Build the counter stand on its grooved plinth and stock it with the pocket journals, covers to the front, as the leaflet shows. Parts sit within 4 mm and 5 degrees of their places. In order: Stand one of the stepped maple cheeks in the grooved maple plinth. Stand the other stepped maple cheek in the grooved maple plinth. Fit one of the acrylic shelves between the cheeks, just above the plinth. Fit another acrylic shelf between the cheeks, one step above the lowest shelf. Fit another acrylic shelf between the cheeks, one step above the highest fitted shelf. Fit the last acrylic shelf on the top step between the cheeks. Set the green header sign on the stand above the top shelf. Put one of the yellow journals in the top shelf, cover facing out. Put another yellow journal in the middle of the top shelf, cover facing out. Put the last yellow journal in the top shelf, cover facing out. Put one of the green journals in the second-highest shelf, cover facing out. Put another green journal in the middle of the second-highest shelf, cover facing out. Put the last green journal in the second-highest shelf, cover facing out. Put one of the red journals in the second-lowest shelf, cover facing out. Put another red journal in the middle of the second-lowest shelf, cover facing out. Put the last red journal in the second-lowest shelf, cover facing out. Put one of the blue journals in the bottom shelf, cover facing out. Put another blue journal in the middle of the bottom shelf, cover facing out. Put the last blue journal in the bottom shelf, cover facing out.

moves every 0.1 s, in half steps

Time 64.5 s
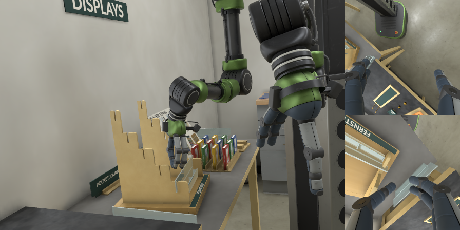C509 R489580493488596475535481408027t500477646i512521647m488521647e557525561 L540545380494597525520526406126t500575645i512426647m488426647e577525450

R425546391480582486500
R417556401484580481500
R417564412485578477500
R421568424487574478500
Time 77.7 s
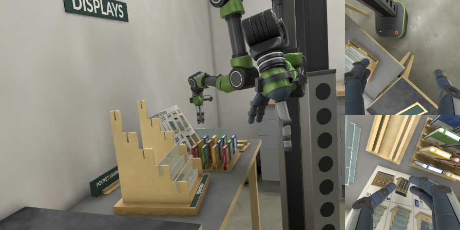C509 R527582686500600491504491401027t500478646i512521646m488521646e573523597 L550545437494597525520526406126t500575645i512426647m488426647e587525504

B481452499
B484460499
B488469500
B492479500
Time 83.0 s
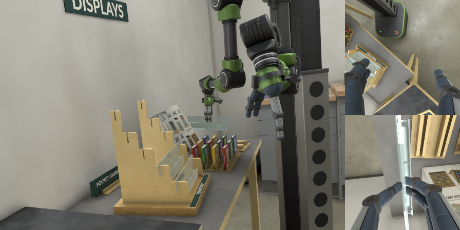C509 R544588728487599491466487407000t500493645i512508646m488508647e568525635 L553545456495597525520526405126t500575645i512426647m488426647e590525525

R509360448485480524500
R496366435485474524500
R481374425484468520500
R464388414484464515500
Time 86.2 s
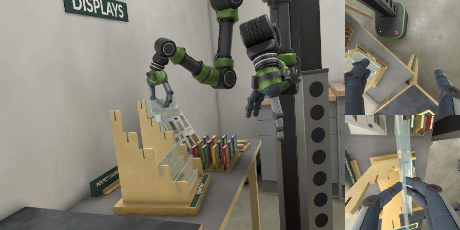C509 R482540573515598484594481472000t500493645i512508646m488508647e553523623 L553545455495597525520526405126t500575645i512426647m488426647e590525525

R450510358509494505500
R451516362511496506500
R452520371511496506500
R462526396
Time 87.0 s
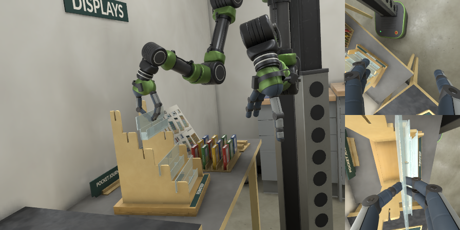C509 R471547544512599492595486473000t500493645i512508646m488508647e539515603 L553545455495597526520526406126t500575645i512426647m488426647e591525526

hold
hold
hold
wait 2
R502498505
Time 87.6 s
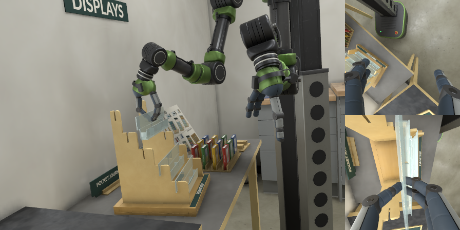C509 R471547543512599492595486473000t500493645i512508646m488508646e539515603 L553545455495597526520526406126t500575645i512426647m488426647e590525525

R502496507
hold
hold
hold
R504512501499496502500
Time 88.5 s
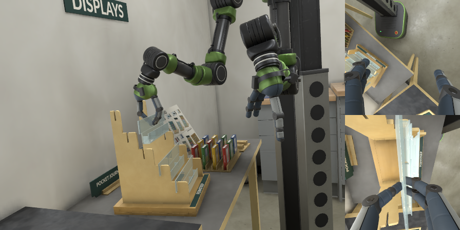C509 R471552544512599492596486476000t500493645i512508646m488508646e540516604 L553545455495597526520526406126t500575645i512426647m488426647e590525525

R506516513499500502500
R504512512
R503510510
R502510505
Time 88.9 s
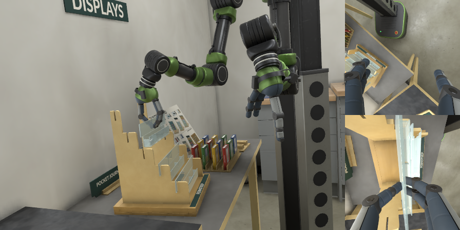C509 R472555545511599491596487476000t500493645i512508646m488508646e541517606 L553545455495597526520526406126t500575645i512426647m488426647e590525525

R501512503
R500518500503500499500
R501524498505500498500
R501530496507500498500
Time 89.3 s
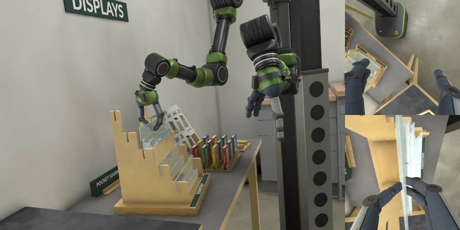C509 R472557545511599492596487476000t500493645i512508646m488508646e541517606 L553545455495597526520526406126t500575645i512426647m488426647e590525525

R500532496
R501530498504500500500
R500528500
R502524501
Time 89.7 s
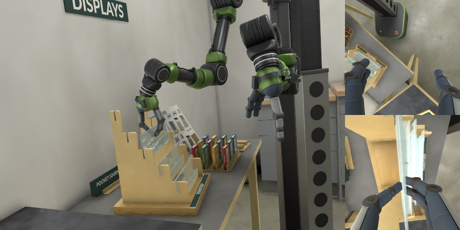C509 R471563544512599495596487476000t500493645i512508646m488508646e541516604 L553545455495597526520526406126t500575645i512426647m488426647e590525525

R501524503
R501528503
R503534503t500516492i500483491m500481490
R501536503
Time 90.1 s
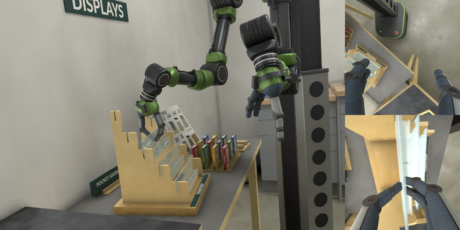C509 R471567544512599496596487475000t500493645i512508646m488508646e541516605 L553545455495597526520526406126t500575645i512426647m488426647e590525525

R503536503
R502526501
hold
hold
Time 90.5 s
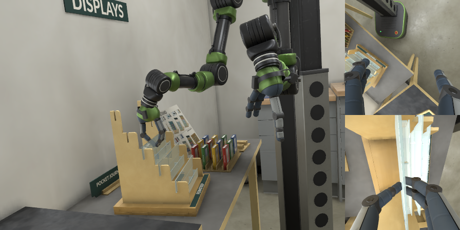C509 R472573544512599496596487475000t500493645i512508646m488507646e541517605 L553545455495597526520526406126t500575645i512426647m488426647e590525525

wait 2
Rt500509496i500491496m500490495
R503498503t500499500i500499500m500499500
R503494503t500499500i500501500m500501500
R501490503t500498500i500503500m500503500
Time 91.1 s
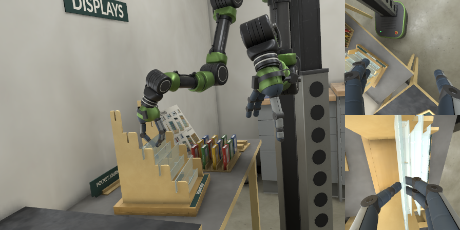C509 R472572544512599496596487475002t500490645i512510646m488509647e541517605 L553545455495597526520526406126t500575645i512426647m488426647e590525525

R499470504t500497500i500504500m500504500
R497448503t500492500i500508500m500508500
R493424506498500499500t500488500i500510500m500511500
R487410512496502500500
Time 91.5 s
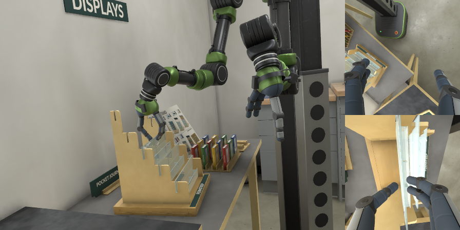C509 R471564544512599495596487476020t500481645i512518646m488518647e541516605 L553545455495597526520526406126t500575645i512426647m488426647e590525525

R464402529489508500500
R440400548483518500500
R419406568478532501500
R409416584473544503500
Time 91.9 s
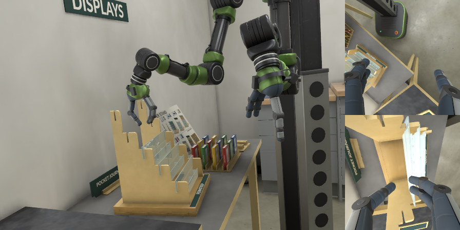C509 R461549551511598485593485466027t500477645i512521646m488521647e537515606 L553545455495597526520526406126t500575645i512426647m488426647e590525525

R406428598470556506500
R405440606469564508500
R408458615467564507500
R412478623468560505500
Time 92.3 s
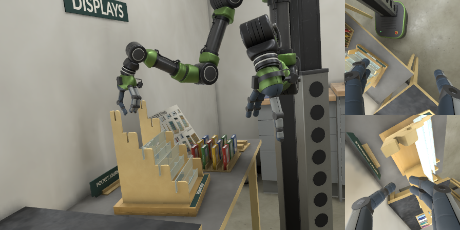C509 R446540567499594466578479441027t500477645i512521646m488521647e532515612 L553545455495597526520526406126t500575645i512426647m488426647e590525525

R424500632470552502500
R439516637475548499500
R459528645480548497500
R481534649485554494500
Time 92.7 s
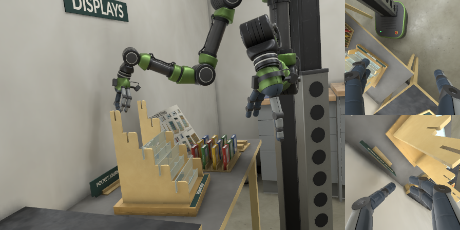C509 R436543588489589455559469425027t500477645i512521646m488521647e530516621 L553545456495597526520526406126t500575645i512426647m488426647e590525525

R498534651490560492500
R511534649495564492500
R517532649497568490500
R524532649499570491500
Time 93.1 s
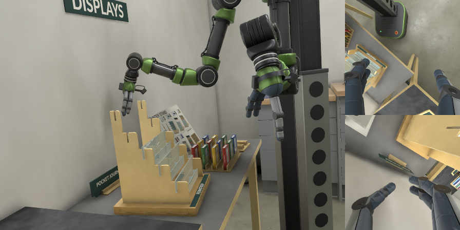C509 R436548612478588457529464411027t500477645i512521646m488521647e535519628 L553545456494597526520526406126t500575645i512426647m488426647e590525525

R526532648500574489500
R529536645498578489500
R530538643498582489500
R532542644496586488500
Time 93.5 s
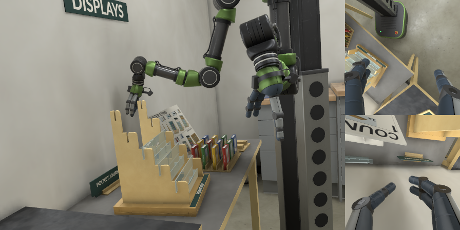C509 R439553632468589466493462408027t500477645i512521646m488521647e539520633 L553545456495597526520526406126t500575645i512426647m488426647e590525525

R533546640496590488500
R532548633494592487500
R531552623494590487500
R527554610493588489500
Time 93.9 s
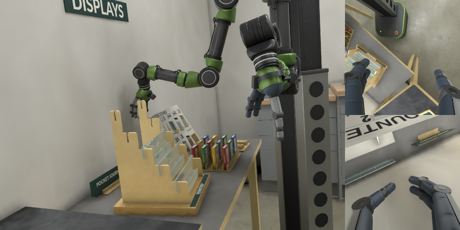C509 R444562656461590483443461428027t500477645i512521646m488521647e540521638 L553545456495597525520526405126t500575645i512426647m488426647e590525525

R525556594493582491500
R521554580492576493500
R518552566492570493500
R515550557491564495500
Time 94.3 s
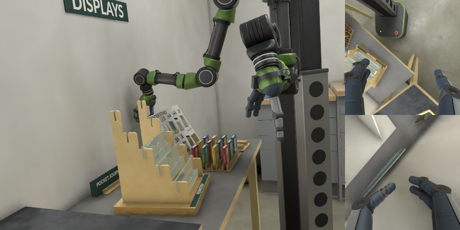C509 R447571669460591495417462459027t500477645i512521646m488521647e538520641 L553545456495597525520526405126t500575645i512426647m488426647e590525525

R515550546491560497500
R513550539491556497500
R512550532492554499500
R509548527492552499500
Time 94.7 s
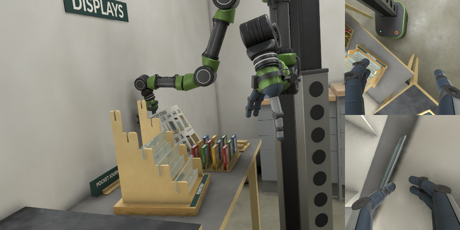C509 R449579675461592503408462488027t500477645i512521646m488521647e536519644 L553545456495597525520526405126t500575645i512426647m488426647e590525525

R507548522494550500500
R506548519494548500500
R505550515493548502500
R507552511493548502500
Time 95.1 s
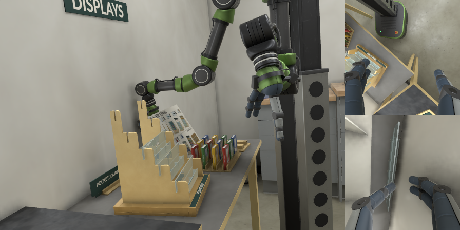C509 R449587679463592510409462515027t500477645i512521646m488521647e534518645 L553545456495597525520526405126t500575645i512426647m488426647e590525525

R505550508493544502500
R503544503493540502500
R501530503496528500500
R502516501
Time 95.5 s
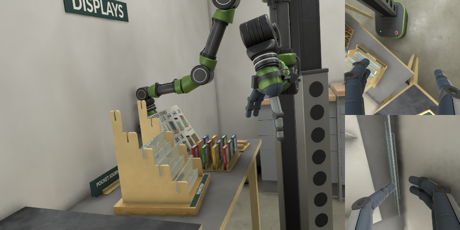C509 R450594680465592514414462534027t500477645i512521646m488521647e533517647 L553545456495597525520526405126t500575645i512426647m488426647e590525525

hold
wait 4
R501498498
R501498496
hold
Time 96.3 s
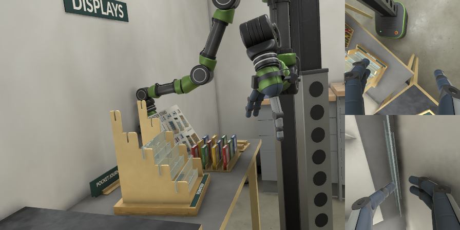C509 R450594679465593515414462535027t500477645i512521646m488521647e533517647 L553545456495597525520526405126t500575645i512426647m488426647e590525525

hold
hold
R504516495499500502500t500504500i500497500m500496500
R505536493t500505500i500496500m500495500
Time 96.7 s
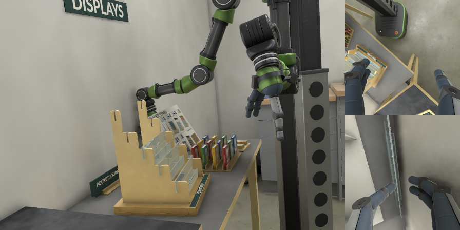C509 R450595679465592515415462535024t500479645i512520646m488520647e533517647 L553545456495597525520526405126t500575645i512426647m488426647e590525525

R505556493i500496500m500495500
R504564495t500505500i500496500m500495500
R503558497t500505500i500496500m500495500
R503544499t500505500i500496500m500495500
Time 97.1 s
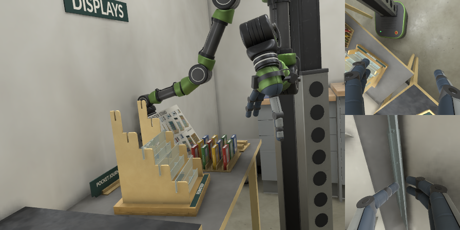C509 R450605678465592514415462535012t500485645i512515646m488514647e531516647 L553545456495597525520526405126t500575645i512426647m488426647e590525525

R502526501t500505500i500496500m500495500
Rt500505500i500496500m500495500
Rt500505500i500496500m500495500
R503500499t500505500i500496500m500494500
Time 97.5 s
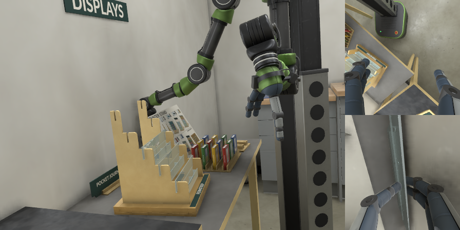C509 R450607678464592514415462535003t500490646i512511646m488510647e529515648 L553545456495597525520526405126t500575645i512426647m488426647e590525525

Rt500499500i500496500m500499499
Rt500504498i500498499m500495498
Rt500512494i500492496m500489495
R502496501t500519490i500487494m500484493
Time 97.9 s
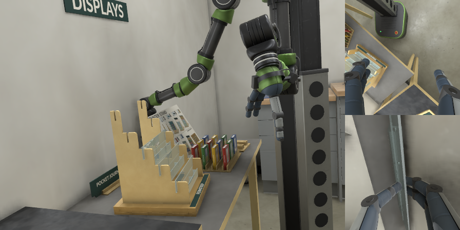C509 R450608678465592514415462535000t500492645i512509646m488508647e529515648 L553545456495597525520526405126t500575645i512426647m488426647e590525525

R500484500t500520489i500485493m500483491
R500468500
R502454501m500484492
R503442499
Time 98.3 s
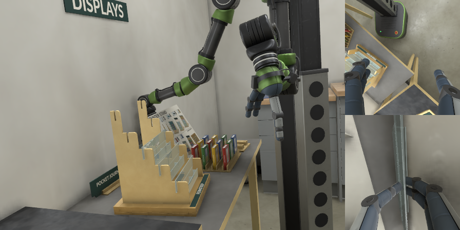C509 R450604678465592514415462535000t500492644i512509646m488507646e531516647 L553545456495597525520526405126t500575645i512426647m488426647e590525525

R504438500
R502434501
R502440501
R502446501
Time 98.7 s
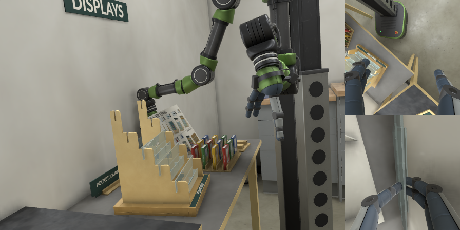C509 R450594678464592514415462535000t500492644i512509646m488507646e534517646 L553545456495597525520526405126t500575645i512426647m488426647e590525525

R502462501
hold
hold
hold
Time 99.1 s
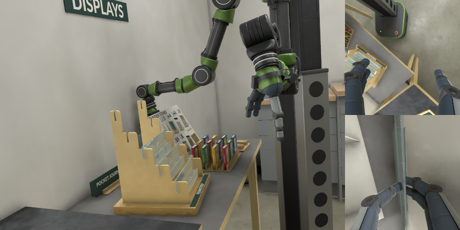C509 R450590678465592514415462535000t500492644i512509646m488507646e535518646 L553545456495597525520526405126t500575645i512426647m488426647e590525525

hold
R503496499 L503498499
R503486499e500490500 L503490499e500490500
R503470499e500474500 L503472499e500474500
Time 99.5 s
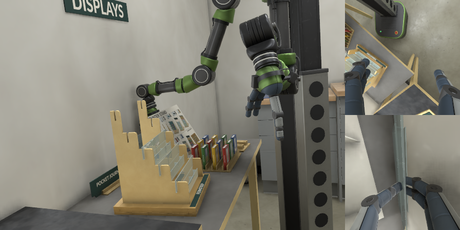C509 R450590678465592514415462535000t500492644i512509646m488507646e535518646 L553545456495597525520526405126t500575645i512426647m488426647e590525525

R503452499e500458500 L502454501e499458497
R503438499e500448500 L502438501e498448495
R503432499e500444500 L502434501e498444495
R502436501e500442500 L503436499e497442497
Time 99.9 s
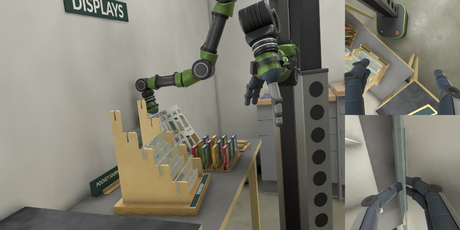C509 R450580678464592514415462535000t500492644i512509646m488507646e535511646 L553535456495597525520526405126t500575645i512426647m488426647e590518525

R502448501e497442501 L503450499e501442503
Re497456501 Le502456505
hold
hold
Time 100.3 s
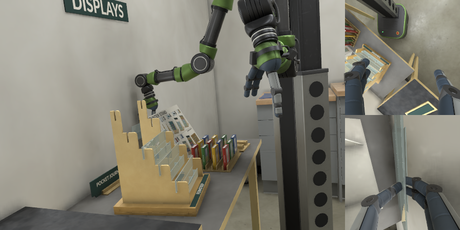C509 R450576678465592514415462535000t500492644i512509646m488507646e535503646 L553531456495597526520526406126t500575645i512426647m488426647e590510525

hold
hold
R502476494500500504500
R504458489502500507500
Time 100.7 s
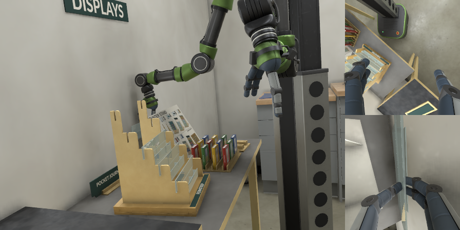C509 R450575678464592514415461535000t500492644i512509646m488507646e535503646 L553530456495597525520526405126t500575645i512426647m488426647e590510525

R504442484503500510500
R505436481505500510500 L504498500
R506432479506500513500
R509432476507500515500t500518490i500485492m500485493
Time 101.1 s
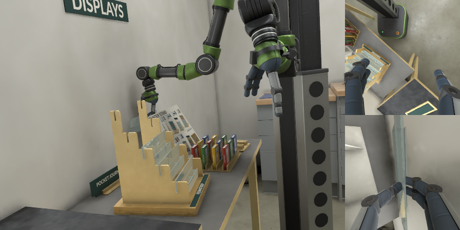C509 R450564675458589517418455534000t500492644i512509646m488507646e540505643 L553530456495597525520526405126t500575645i512426647m488426647e590510525

R507430475506500517500
R509430471508498518500
R512432462515490518500
R516436451520478520500
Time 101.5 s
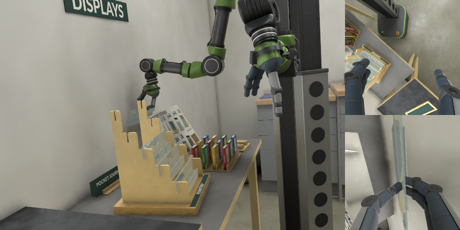C509 R451554670450584521421446529000t500492644i512508645m488507646e547507640 L553530456495597525520526405126t500575645i512426647m488426647e590510525

R521444433524468522500
R525452422526462522500
R526458414526458522500
R526460412523456524500
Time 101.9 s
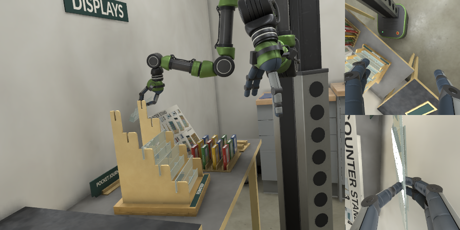C509 R454546658436574520425434505000t500492644i512508645m488507646e559510635 L553530456495597525520526405126t500575645i512426647m488426647e590510525

R525462409520454522500
R525460409516450519500
R523458410515446516500
R519454413514442514500
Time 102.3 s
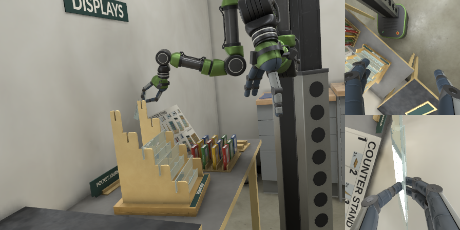C509 R458540643425566507434428479000t500492644i512508645m488507646e571510633 L553530456495597525520526405126t500575645i512426647m488426647e590510525

R515450418513440511500
R514448422512438507500
R511446429514436503500
R508444433515434499500
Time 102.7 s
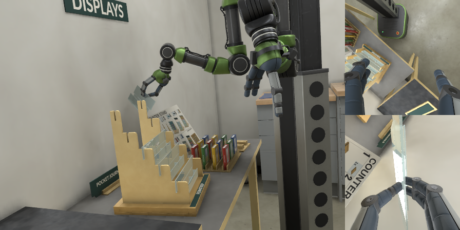C509 R459532630424564486448428454000t500492644i512508645m488507646e575510633 L553530456495597525520526405126t500575645i512426647m488426647e590510525

R508442437516434497500
R508440437518430498500
R512438434522426499500
R516434429523420500500
